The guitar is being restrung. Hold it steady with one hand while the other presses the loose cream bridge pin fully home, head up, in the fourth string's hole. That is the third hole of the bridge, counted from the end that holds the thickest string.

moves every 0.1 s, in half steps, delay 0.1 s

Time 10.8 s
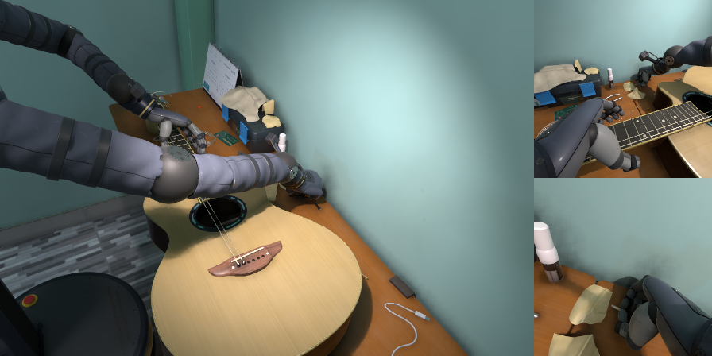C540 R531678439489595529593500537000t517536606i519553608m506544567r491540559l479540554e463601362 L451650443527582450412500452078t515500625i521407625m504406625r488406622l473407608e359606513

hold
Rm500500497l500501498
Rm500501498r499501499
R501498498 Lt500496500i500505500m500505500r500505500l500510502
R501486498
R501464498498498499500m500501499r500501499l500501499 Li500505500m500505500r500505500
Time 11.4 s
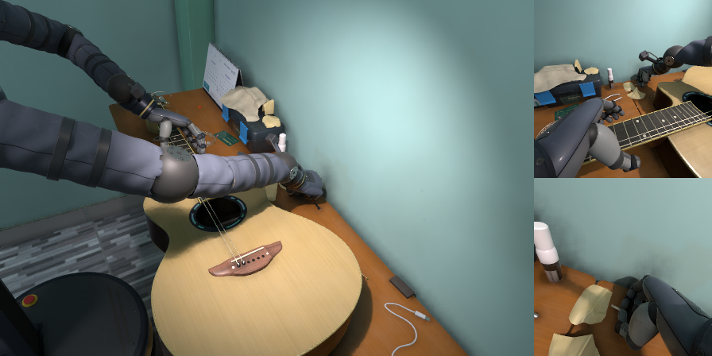C540 R531677438489595529593500537000t517536606i519553608m506544563r490542557l478541552e463600361 L451650443527582450412500452072t515497625i521411625m504410625r488410622l473415609e359606513

R498438495 Lt500496500i500505500m500505500r500505500l500504500
R493420486495496496500 Li500505500m500505500r500505500l500503500
R489408474492494493500 Lt500496500i500505500m500505500r500505500l500503500
R485406462488492491500e522442427 Lt500496500i500505500m500505500r500505500l500504500
R481410450485490488500e519438426 Lt500496500i500505500m500505500r500505500
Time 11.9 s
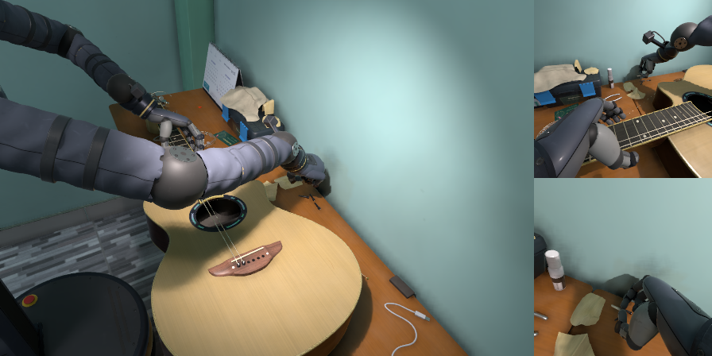C540 R529659434492597524591497541000t517536606i519553608m506545563r490542556l478542551e469588345 L451650443527582450412500452061t515492625i521417625m504417625r488416622l473420610e359606513

R475420438482486486500 Lt500496500i500505500m500505500r500505500l500503500
R470434428480484486500 Lt500496500i500505500m500505500r500505500l500503500
R467444420479482483500 Lt500496500i500505500m500505500r500505500l500504500
R465456415476482480500 Lt500496500i500505500m500505500r500505500
R464466413476482480500 Lt500500499i500500499m500505500r500505500l500504500
